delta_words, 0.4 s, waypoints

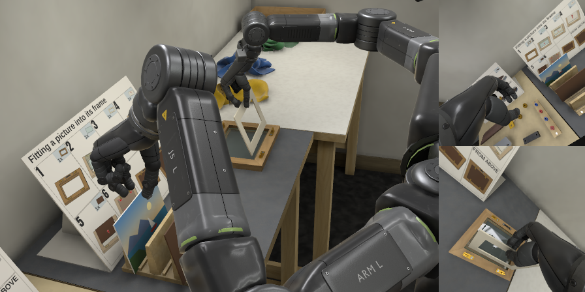R 30 613 1257, 31 95 -5, -89 31 33, 0, tips 15 40 124, 23 53 125, 6 53 125, -10 42 56, -22 42 51. L -149 420 600, 0 100 0, 91 0 -42, 20, tips 15 -30 124, 24 -65 125, 6 -64 125, -10 -40 66, -22 -39 60. Base. Camera 754, -3 51 86, 100 6 0

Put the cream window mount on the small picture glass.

R right 4 down 12 near 8 tipaway 0t502517493i499492497m500493496r500500500l500500500 L near 1 tipaway 0 open 1t500500500i500500500m500500500r500500500l501500500 B500500500
